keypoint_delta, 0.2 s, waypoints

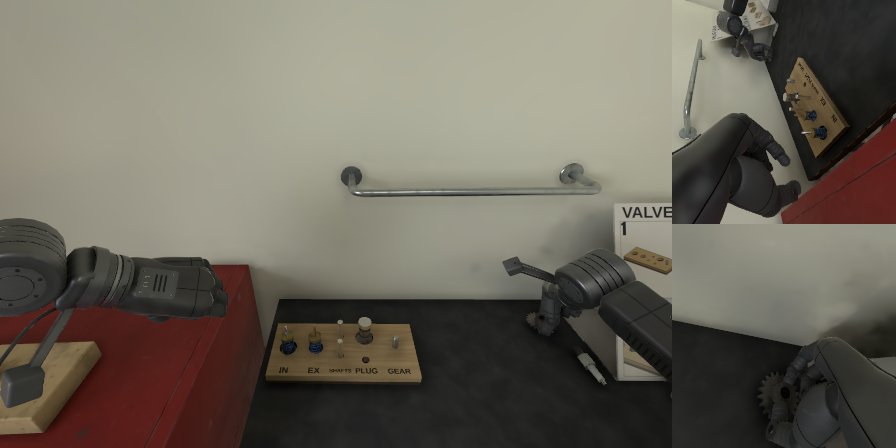R 413 493 456, 0 100 0, 52 0 86, 10, tips 18 29 107, 18 63 108, 6 45 63, -10 42 56, -22 42 51. L -201 333 338, -4 82 57, -100 0 -6, 9, tips 15 -30 124, 15 -64 126, 7 -44 74, -10 -40 66, -21 -39 60. Base. Head 9 20. Camera 500, -1 48 88, 100 2 0

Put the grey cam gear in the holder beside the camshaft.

R501497500505501508494501492t499503498i501494497m500500500r500500500l500500500 L500500500504500500495500500t500500500i500500499m500500500r500500500l500500500
